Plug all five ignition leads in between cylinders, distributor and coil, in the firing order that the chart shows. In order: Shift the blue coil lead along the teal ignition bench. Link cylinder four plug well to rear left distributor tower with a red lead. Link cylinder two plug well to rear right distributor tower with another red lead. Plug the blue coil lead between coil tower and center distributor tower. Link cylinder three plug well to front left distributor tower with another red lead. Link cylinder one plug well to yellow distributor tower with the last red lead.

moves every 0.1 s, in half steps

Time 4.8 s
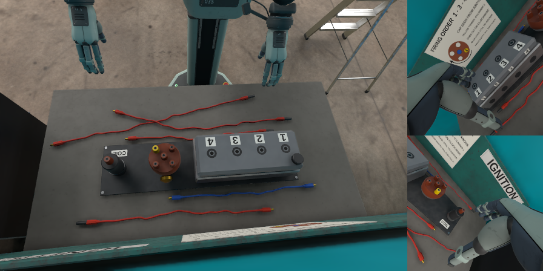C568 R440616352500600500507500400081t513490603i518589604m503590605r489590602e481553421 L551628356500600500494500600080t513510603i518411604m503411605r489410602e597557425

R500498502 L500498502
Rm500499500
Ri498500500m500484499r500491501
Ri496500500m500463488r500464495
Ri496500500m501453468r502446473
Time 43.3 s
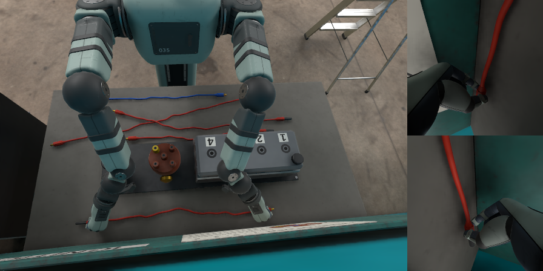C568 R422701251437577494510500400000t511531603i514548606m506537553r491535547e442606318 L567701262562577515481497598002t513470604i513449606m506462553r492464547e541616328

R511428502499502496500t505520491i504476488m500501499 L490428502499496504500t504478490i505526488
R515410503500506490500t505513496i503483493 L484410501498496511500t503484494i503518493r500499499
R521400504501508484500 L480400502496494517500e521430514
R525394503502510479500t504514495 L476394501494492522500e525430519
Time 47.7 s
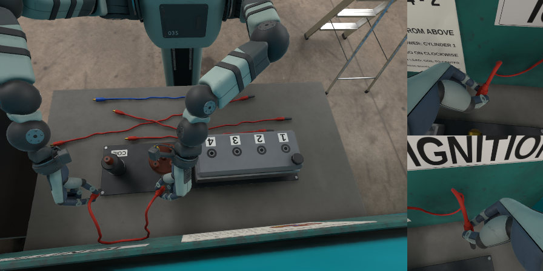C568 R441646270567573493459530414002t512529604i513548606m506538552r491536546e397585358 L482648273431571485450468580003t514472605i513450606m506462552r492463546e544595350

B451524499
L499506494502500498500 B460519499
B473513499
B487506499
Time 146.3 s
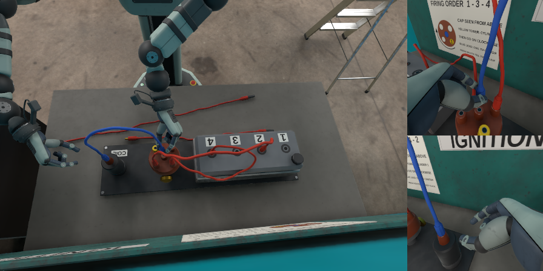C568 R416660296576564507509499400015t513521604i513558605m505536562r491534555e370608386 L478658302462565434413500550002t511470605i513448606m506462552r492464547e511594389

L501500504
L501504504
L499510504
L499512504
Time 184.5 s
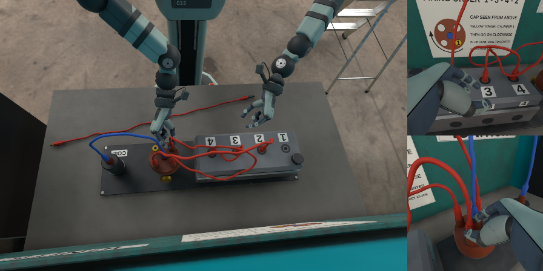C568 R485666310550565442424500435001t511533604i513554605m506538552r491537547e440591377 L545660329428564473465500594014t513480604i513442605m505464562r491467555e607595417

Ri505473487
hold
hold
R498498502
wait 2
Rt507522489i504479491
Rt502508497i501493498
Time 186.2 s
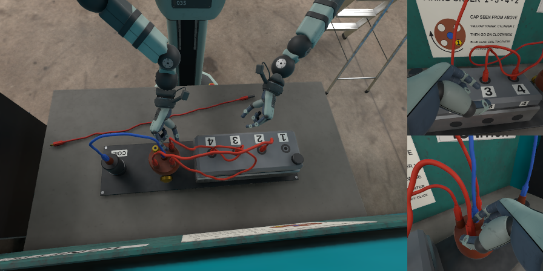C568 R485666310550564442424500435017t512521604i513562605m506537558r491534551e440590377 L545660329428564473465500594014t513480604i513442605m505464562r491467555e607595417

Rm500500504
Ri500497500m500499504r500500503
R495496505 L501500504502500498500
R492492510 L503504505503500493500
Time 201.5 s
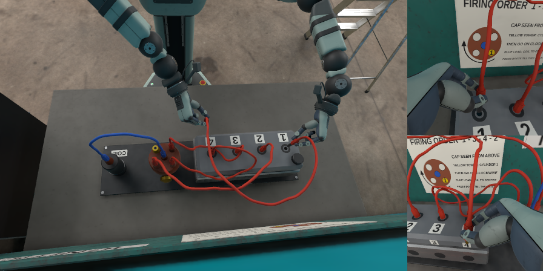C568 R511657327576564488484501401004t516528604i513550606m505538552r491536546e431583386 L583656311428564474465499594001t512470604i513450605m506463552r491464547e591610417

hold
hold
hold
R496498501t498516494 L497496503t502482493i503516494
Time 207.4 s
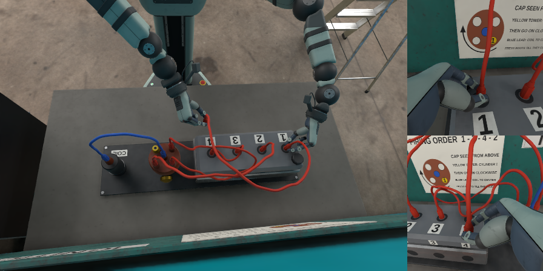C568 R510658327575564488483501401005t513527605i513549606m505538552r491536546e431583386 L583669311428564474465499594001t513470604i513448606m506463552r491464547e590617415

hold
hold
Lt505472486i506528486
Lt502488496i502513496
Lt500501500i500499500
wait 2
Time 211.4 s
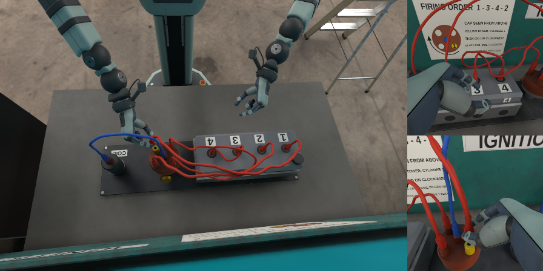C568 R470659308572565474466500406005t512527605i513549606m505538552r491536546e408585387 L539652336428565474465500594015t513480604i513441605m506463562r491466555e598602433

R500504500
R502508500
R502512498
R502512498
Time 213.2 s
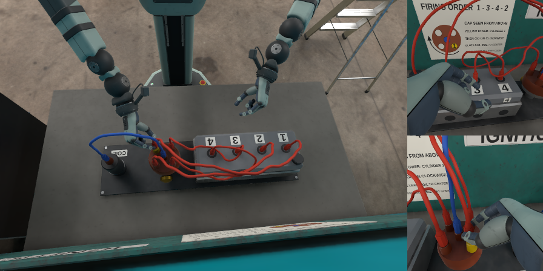C568 R471663308572565474466500406005t512527605i513549606m505538552r491536546e409588385 L539652336428565474465500594015t513480604i513441605m506463562r491466555e598602433

R496504501
R497504503
R498506502
hold
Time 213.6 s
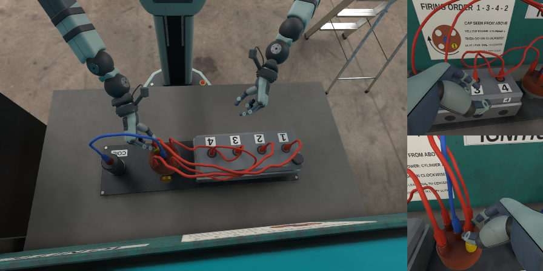C568 R471664308572564474466499406004t512527605i513549606m505538552r491536546e409589385 L539652337428565474465500594015t513480604i513441605m506463562r491466555e598602433

Rt501520492i504479490
Rt502524490i505476488
Rt502527488i505473486
Rt503531485i506469483
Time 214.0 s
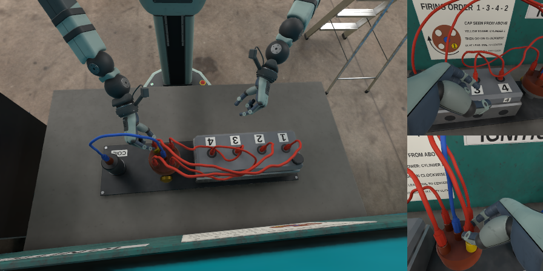C568 R471664307572564474466499406004t513528604i513549606m505538552r491536546e409589385 L539652337428565474465500594015t513480604i513441605m506463562r491466555e598602433

R497502503t504534482i507466480
R496498501
R493498497
R491500496t503530485i506468482
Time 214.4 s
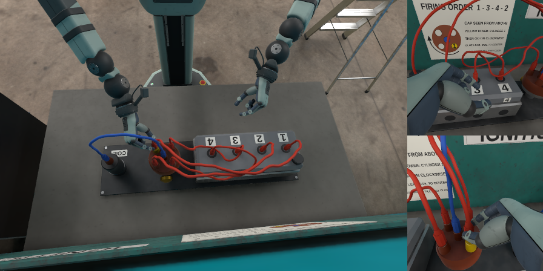C568 R471664307572565474466500406003t512528604i514549606m505538552r491536546e409589385 L539652337428565474465500594015t513480604i513441605m506463562r491466555e598602433

Rt502523490i504475488
R496502501i504476489
R498502502t502526488i505473486
R501504504t502529486i505470483
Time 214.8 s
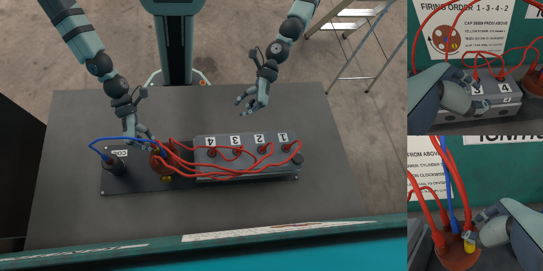C568 R470664307572565474466500406004t513528604i514549606m505538552r491536546e409589385 L539652337428564473465500594015t513480604i513441605m506463562r491466555e598602433

R501506504t503532484i507467481
R498508502t503533482i507466479
hold
Rt503533483
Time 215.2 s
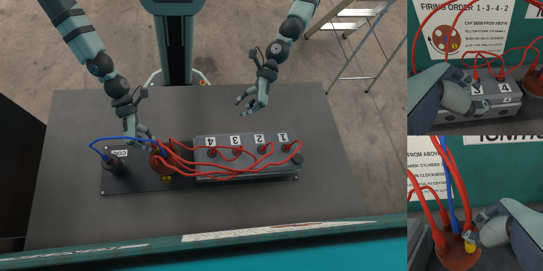C568 R470664307572564473466499406003t513528604i513549606m505538552r491536546e409589385 L539652337428564473465500594015t513480604i513441605m506463562r491466555e598602433

hold
hold
R497506507
R498508511
R499514513
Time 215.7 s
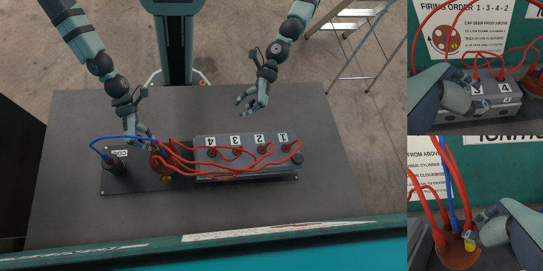C568 R470664308572564473466499406003t513528604i513549606m505538552r491536546e409589385 L539652336428565474465500594015t513480604i513441605m506463562r491466555e598602433

R500522510
R500530510
R500530508
R498536509
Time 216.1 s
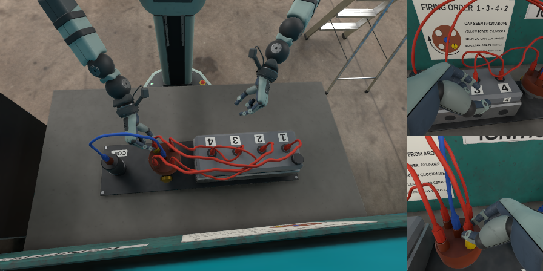C568 R471666308572563472466498406003t513528604i514549606m505538552r491536546e409591384 L539652337428564473465500594015t513480604i513441605m506463562r491466555e598602432

R498542511
R498548511
R501546512
hold
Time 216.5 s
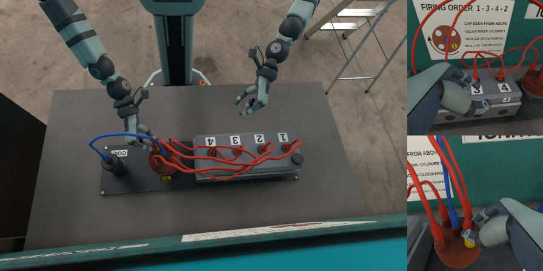C568 R470668308573562471465497406003t515529604i514550606m505538552r491536546e409593383 L538652337428564473465500594015t513480604i513441605m506463562r491466555e598602432

R501544512
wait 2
R501546512
R501550512
hold
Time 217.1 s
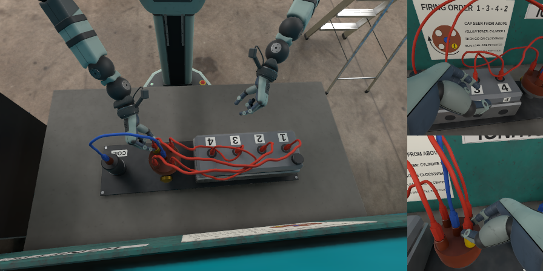C568 R470668308573562471465497406003t516529604i514550606m505538552r491536546e409593383 L539652337428564473465500594015t513480604i513441605m506463562r491466555e598602432

R501544512
R499520506
R500496500509498504500
R500492500
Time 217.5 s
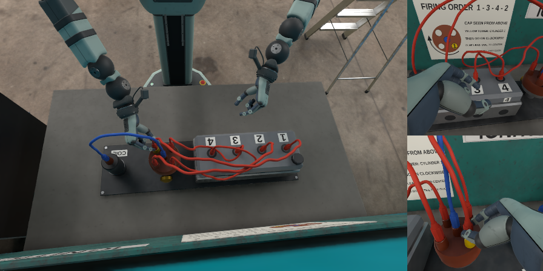C568 R471667308572564473466499406003t514528604i514549606m505538552r491536546e409591384 L539653337428565474465500594015t513480604i513441605m506463562r491466555e598602432

R498496502t504533483
hold
hold
R498496502
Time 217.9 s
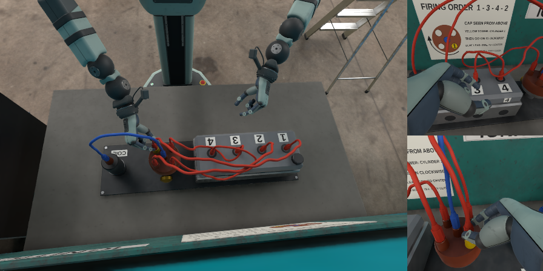C568 R471667308572564474466500406003t513528604i514549606m505538552r491536546e409591384 L539652336428565474465500594015t513480604i513441605m506463562r491466555e598602433

R498492502t504527487i505472485
Rt503519493i503479491
Rt503518493i503481492
Rt504522491i503477489
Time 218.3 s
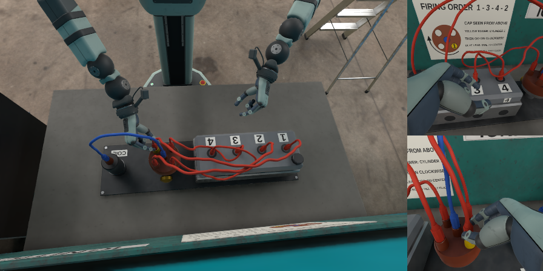C568 R470667308572565474466500406004t513528604i516550606m505538552r491536546e409590384 L539652336428565474465500594015t513480604i513441605m506463562r491466555e598602433

Rt505525489i503474487
R498498502500500500500t505528487i504471485
hold
Rt506528487i506472485
hold
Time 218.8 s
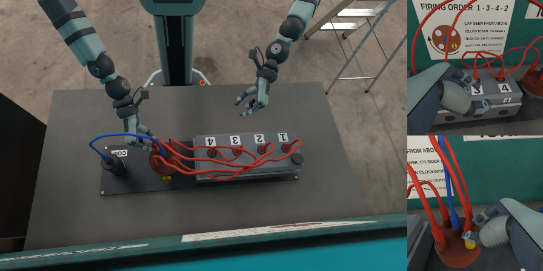C568 R471667308572565474466500406004t512528604i513549606m505538552r491536546e409590384 L539652336428565474465500594015t513480604i513441605m506463562r491466555e598602433

R498498502
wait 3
Rt506527488i505473487 Lt500501500i500499500
Rt503514495i502486495 Lt500504500i500496500
Rt500499500i499500500 Lt500508500i500492500
Ri500501500 Lt500510500i500490500
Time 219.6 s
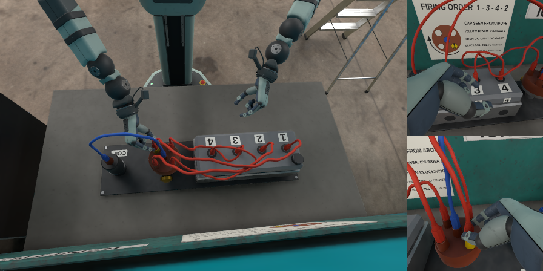C568 R471666308572565474466500406006t512526604i513551606m505538552r491536546e409590384 L539652336428565474465500594022t513485604i513436605m506463562r491466555e598602433

Lt500511500i500489500
Rt501500500 Lt500510500i500490500
Rt501499500i500501500
Rt500495500i499505499m500500501r500500501 Li500497500
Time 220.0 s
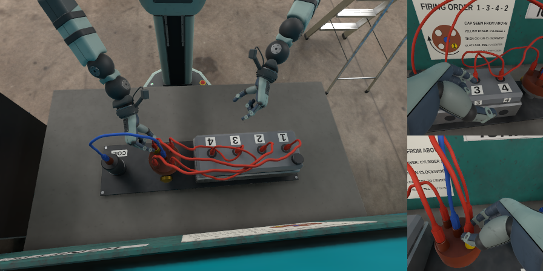C568 R471666308572565474466500406008t512525605i513552606m505538552r491536547e409590384 L539652336428565474465500594039t513496604i513425605m506463562r491466555e598602433

Rt500491499i499509498m500499504r500499504
Rt500490500i499510499m500498506r500497505
Rt500490500i500510500m500497505r500498506
Rt500490500i500510500m500499506r500499505
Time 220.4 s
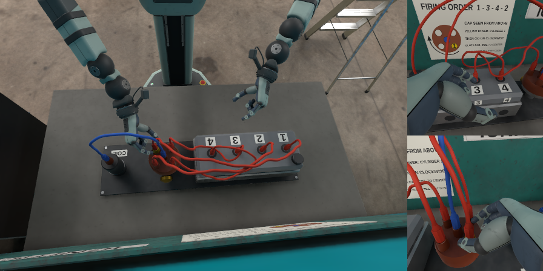C568 R471666308572565474466500406024t512514604i512564605m506536558r491534552e409590384 L539652336428565474465500594040t513496604i513425605m506463562r491466555e598602433

Rt500489500i500510500
Rt500490500i500510500r500500502
Rt501494500
hold
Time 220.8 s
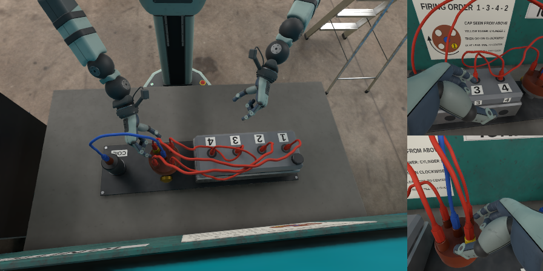C568 R471666308572565474466500406040t513503604i512575605m505536562r491534555e409590384 L539652336428565474465500594040t513496604i513425605m506463562r491466555e598602433

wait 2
Rm500500501
R495496503 L497498505
R491490506 L498496509
R484484510 L497492515
R474480512 L496488521
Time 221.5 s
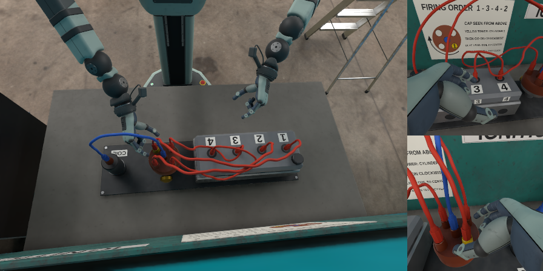C568 R469665309572565474466500406040t513503604i512575605m505536563r491534555e408589385 L538652338428564473465500594040t513496604i513425605m506463562r491466555e598602434

R464474524 L496486528
R460470541 L496484528
R463470563 L494484530
R473472584 L494484530
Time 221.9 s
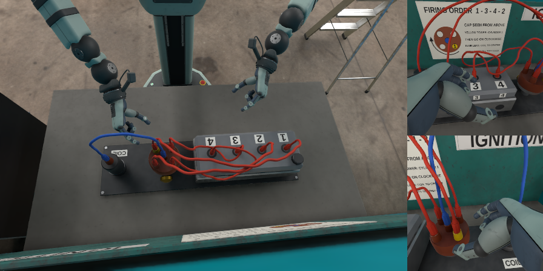C568 R461659318572565474466500406040t513503604i512575605m505536563r491534555e400583391 L538649344428564473465500594040t513496604i513425605m506463562r491466555e600603438

R482476594 L496486529
R488476597 L498486527
R491482580 L498490521
R494486557 L497492515
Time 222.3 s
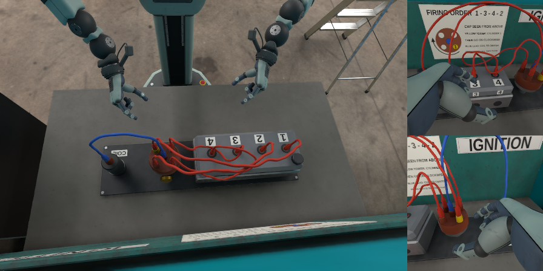C568 R459655336572564474466500406040t513503604i512575605m505536563r491534555e392576401 L537646349428565473465500594040t513496604i513425605m506463562r491466555e602604443

R497494531 L498496509
hold
R499500504
hold
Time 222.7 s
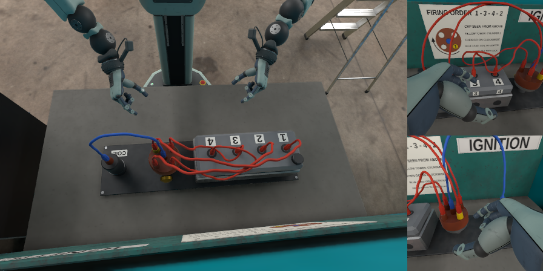C568 R459654339572565474466500406040t513503604i512575605m505536563r491534555e391575403 L537646349428565474465500594040t513496604i513425605m506463562r491466555e602604443

R498498502
hold
hold
hold
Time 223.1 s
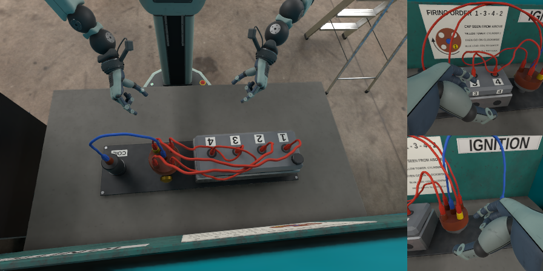C568 R459654339572565474466500406040t513503604i512575605m505536563r491534555e391575403 L537646349428565474465500594040t513496604i513425605m506463562r491466555e602604443

hold
L498498502
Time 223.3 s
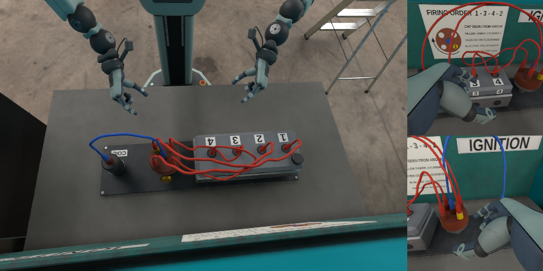C568 R459654339572565474466500406040t513503604i512575605m505536563r491534555e391575403 L537646349428565474465500594040t513496604i513425605m506463562r491466555e602604443

done
